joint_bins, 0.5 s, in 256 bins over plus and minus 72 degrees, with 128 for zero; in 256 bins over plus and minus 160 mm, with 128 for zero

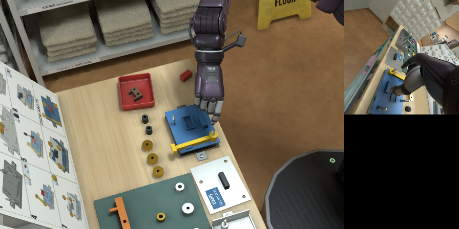R joints 107 56 -104 114 109 -46 -26, 463 -99 946, 13 4 -99, 25 97 7, 37, tips 13 6 104, 13 75 105, 5 37 62, -8 34 55, -18 33 50. Torso joints 568. Base. Camera 766 552 1923, -18 -56 -81, -94 34 -3

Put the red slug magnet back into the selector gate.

138 154 121 135 104 119 174 57 128 134 128 128 122 128 128 128 127 128 128 127 128 128 127 128 128 128 128
